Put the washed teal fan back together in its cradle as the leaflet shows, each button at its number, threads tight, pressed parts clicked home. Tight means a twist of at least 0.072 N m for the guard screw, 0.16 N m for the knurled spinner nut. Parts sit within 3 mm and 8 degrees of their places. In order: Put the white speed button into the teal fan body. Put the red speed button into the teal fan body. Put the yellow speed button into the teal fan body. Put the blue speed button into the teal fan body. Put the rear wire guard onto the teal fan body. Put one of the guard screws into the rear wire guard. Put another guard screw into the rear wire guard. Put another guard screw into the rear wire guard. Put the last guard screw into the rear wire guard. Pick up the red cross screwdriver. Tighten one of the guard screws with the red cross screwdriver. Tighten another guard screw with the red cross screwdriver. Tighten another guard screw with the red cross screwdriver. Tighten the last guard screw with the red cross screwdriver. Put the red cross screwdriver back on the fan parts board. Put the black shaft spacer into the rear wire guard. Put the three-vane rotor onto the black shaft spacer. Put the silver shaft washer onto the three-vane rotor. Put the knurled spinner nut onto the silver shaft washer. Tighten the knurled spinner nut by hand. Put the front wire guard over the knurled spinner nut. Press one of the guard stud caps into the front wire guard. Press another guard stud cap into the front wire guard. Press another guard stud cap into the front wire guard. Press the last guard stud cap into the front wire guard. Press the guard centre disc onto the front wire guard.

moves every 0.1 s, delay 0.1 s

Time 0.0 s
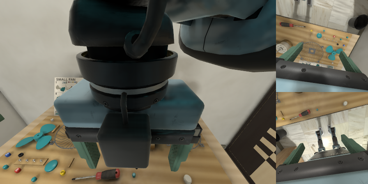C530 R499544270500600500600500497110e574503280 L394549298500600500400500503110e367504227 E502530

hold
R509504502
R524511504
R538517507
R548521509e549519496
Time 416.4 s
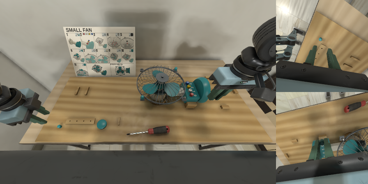C555 R570580299501600499401501490013e635540258 L404603289500600500480500598031e354541230 E500555

R473508510501461500500 L506527495500516500500
R477506508500468501500 L504520496500512500500
R482506506500475501500 L503511498500507500500
R487506505500481500500
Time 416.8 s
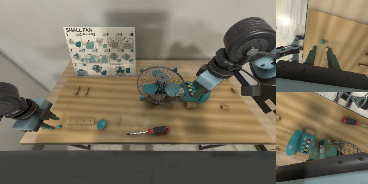C555 R559583302500600500420500440013e628542269 L406614287500600500502500600031e354544232 E500555

R493504503500490500500
hold
hold
R500500499
L499501500
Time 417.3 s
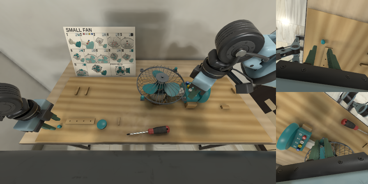C555 R556585304500600500428500431013e625543272 L407614287500600500502500600031e354544232 E500555

L496507501
L494513501
L494517501
L495519500
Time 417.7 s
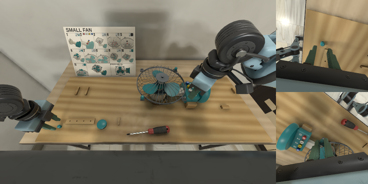C555 R556585303500600500428500431013e625543272 L405617287500600500502500600031e354544232 E500555

L497517500
L499513500
L500507500
hold
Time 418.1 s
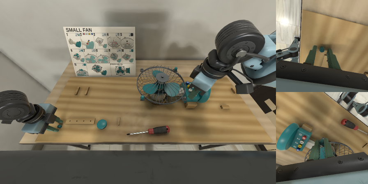C555 R556585303500600500428500431013e625543272 L404624287500600500502500600031e355546232 E500555

hold
hold
L500500500500500500469
hold
hold
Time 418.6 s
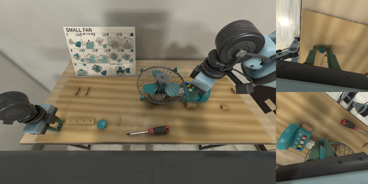C555 R556585303500600500428500431013e625543272 L404624287500600500502500600029e355546233 E500555

hold
hold
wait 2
R500496500 L500490500
R500493500 L503481502
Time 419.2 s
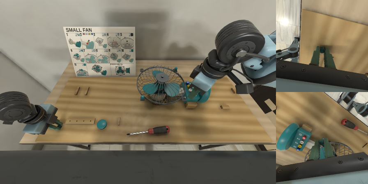C555 R556585303500600500428500431013e625543272 L404624287500600500502500600014e355546233 E500555

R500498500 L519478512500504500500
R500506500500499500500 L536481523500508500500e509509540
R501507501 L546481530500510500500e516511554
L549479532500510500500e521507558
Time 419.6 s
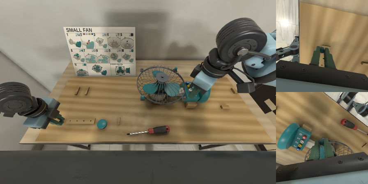C555 R556584304500600500428500430013e625543273 L412616292500600500508500600014e357547240 E500555

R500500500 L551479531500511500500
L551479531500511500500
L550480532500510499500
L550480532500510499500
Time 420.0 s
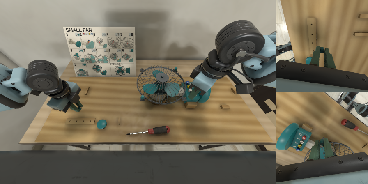C555 R556585303500600500429500430013e625543272 L434607305500600500524500597014e368549265 E500555

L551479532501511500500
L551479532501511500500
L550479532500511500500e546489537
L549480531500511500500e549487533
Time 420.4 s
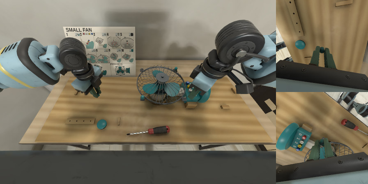C555 R556585303500600500429500430013e625543272 L456598319500600500539500592015e387549285 E500555

L550480531501510500500e552488529
L551480532501510499500e554488525
L551479532501511499500e557487521
L550479532501511500500e559485516
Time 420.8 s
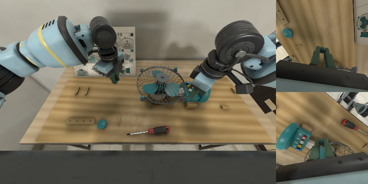C555 R556585304500600500429500430013e625543272 L475590330500600500551500586014e409543297 E500555

L549480531501510500500e561483511
L548482530501510500500
L543488528501509499500
L535497523501507499500
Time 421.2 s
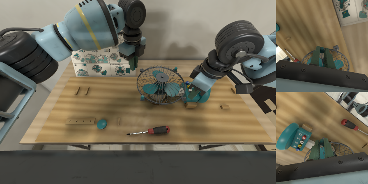C555 R556585304500600500429500430013e625543272 L499581345500600499566501576014e436537302 E500555

L520508515501505500500
L508517507501502500500
L500515502
hold
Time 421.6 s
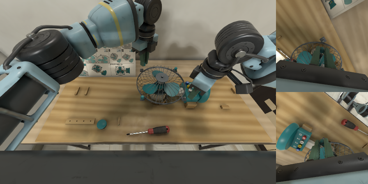C555 R556585304500600500429500430013e625543272 L509583351500600500571500570014e452537301 E500555

hold
hold
L500500501
R498501501 L499502502
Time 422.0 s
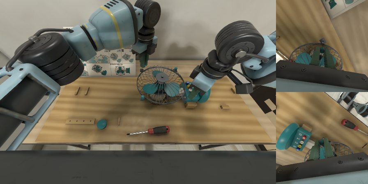C555 R556585304500600500429500430013e625543272 L509584351500600500571500571014e451538301 E500555

R496503502 L498503502
R496503503 L497503503
R496503503 L497503503
R496503503 L497503503
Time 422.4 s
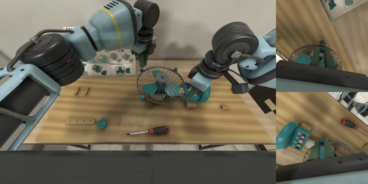C555 R555586304500600500429500430013e624544273 L508585353500600500571500571014e451538301 E500555

R496503503 L497503503
R496503502 L497503503
R496504502 L498504502
R498505501 L499505501
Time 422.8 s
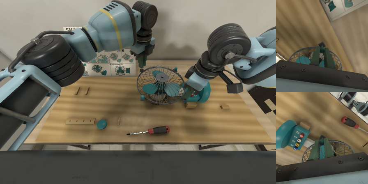C555 R553587306500600500429500430013e622545275 L507587354500600500571500570014e451539301 E500555

R500506500 L500505500
R500506500 L500506500
R500505500 L500506500
R500505500 L500506500
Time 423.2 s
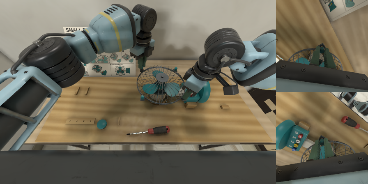C555 R553590306500600500429500430013e622546275 L507589354500600500571500571014e451540301 E500555

R500506500 L500506500
R500506500 L500506500
R500506500 L500505500
R500500500 L500500500
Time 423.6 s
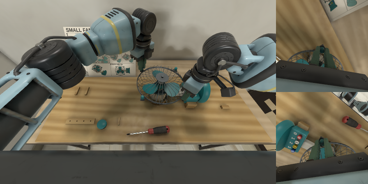C555 R553592306500600500429500430013e622547275 L507591354500600500571500571014e451542301 E500555

hold
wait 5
R500502500 L500502500
R500504500 L500504500
R500505500 L500506500
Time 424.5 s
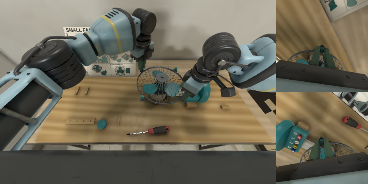C555 R553592306500600500429500430013e622547275 L507591354500600500571500571014e451542301 E500555

R500507500500500500500 L500508500
R500509500 L500510500
R500511500 L500512500
R500513500 L500514500
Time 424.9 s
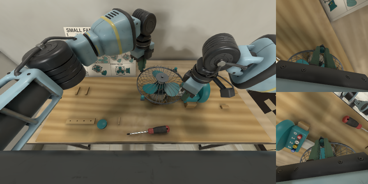C555 R553592306500600501428501430013e622547276 L507592354500600501571499571014e451542302 E500555

R500514500 L500515500
hold
R500514500
hold
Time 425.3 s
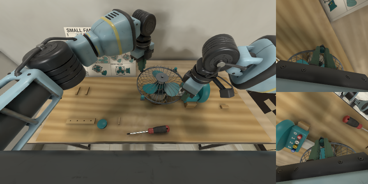C555 R553593307500600502428501430014e622548276 L507592355501600502571498571014e451542302 E500555

hold
R500508500 L500509500
R500503500 L500503500
R500499500 L500500500
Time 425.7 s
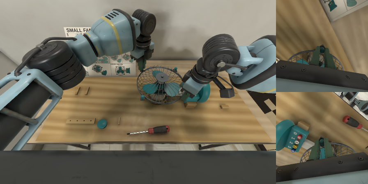C555 R553593306500600501428501430013e622548275 L507592354501600501571499571014e451542302 E500555

R500497500 L500497500
hold
hold
R500497499 L500497500
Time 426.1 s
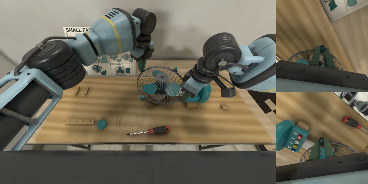C555 R553592306500600500429500430013e622547275 L507591354500600500571500571014e451542301 E500555

hold
hold
hold
R500500499500500500500 L500500499
hold
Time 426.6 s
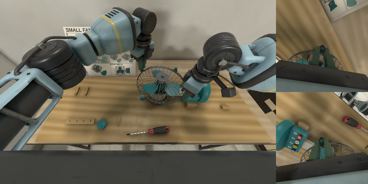C555 R553592306500600500429500430013e622547275 L507591354500600500571500571014e451541301 E500555

R500499500
hold
R500500500 L500500500
hold
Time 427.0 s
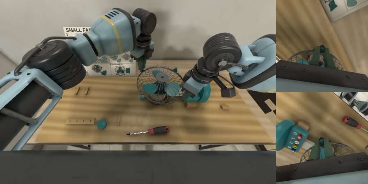C555 R553592306500600500429500430013e622547275 L507591354500600500571500571014e451542301 E500555

hold
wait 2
R500499499500500500513 L500499499500500500513
hold
hold
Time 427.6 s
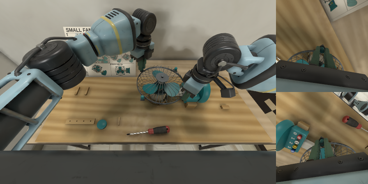C555 R553592306500600500429500430013e622547275 L507592354500600500571500570014e451542301 E500555

L500500500
hold
hold
R500489500
R502478500500500499500 L500499500
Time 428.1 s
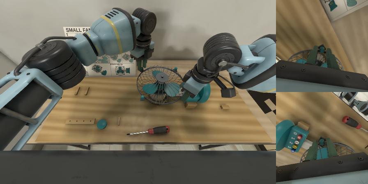C555 R553592306500600500429500430026e622547275 L507591354500600500571500571027e451542301 E500555

R509469497 L500490500
R519468492 L499479499500500499537
R534476487 L493473490
R545488483 L484474478
